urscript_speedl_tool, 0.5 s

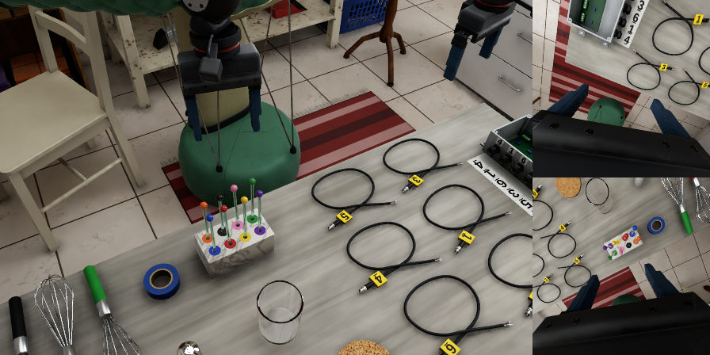R -62 475 539, 5 98 -17, -97 1 -23, 80. L 403 524 790, 0 100 0, -78 0 -63, 110. Camera 739, 0 74 67, 100 0 0

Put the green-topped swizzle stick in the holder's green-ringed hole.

halt
